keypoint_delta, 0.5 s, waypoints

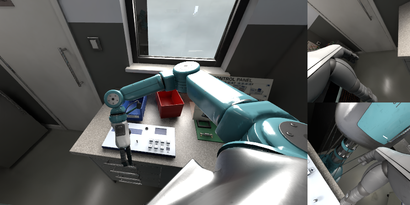R -110 444 206, 0 100 0, 19 0 -98, 96, tips 15 -12 123, 24 104 125, 7 104 125. L -485 213 29, 0 100 0, 60 0 -80, 96, tips 15 12 123, 21 -106 124, 4 -106 125. Base. Head -37 41. Camera 565, 0 66 75, 100 0 0

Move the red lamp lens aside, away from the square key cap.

R583504514535496470467504553t500525501i500474500m500476500 L500500500
